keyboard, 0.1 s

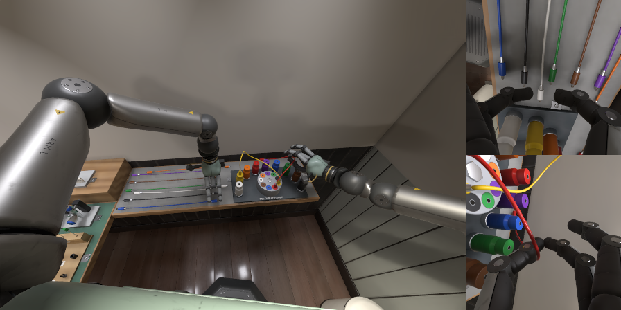R 250 504 460, -59 31 74, -22 -95 22, 0, tips 0 -8 144, 23 41 147, 0 7 145, -23 40 147. L -89 604 415, 0 100 0, -15 0 99, 25, tips 0 22 129, 23 -103 129, 0 -20 131, -23 -102 129. Base. Camera 1513, 0 72 69, 100 0 0

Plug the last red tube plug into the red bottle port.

R> d1 r2 s1
